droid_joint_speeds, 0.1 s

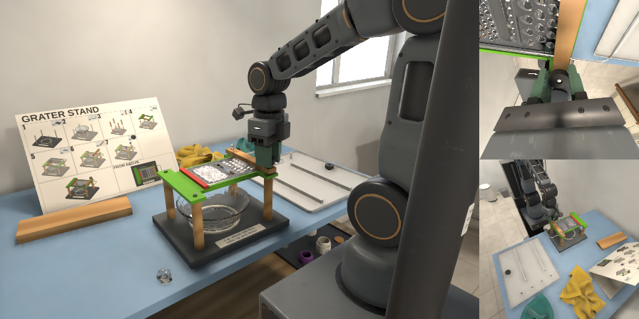R joints -4 -10 128 0 62 166, 357 19 1036, 0 0 -100, 30 -95 0, 31. Torso joints 472. Base. Camera -163 477 1305, 76 -54 -36, -59 -81 -2

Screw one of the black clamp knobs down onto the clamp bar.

[0.00, 0.00, 0.00, 0.00, 0.00, 0.01, 0.51, 0.000, 0.000, 0.000, 0.00]
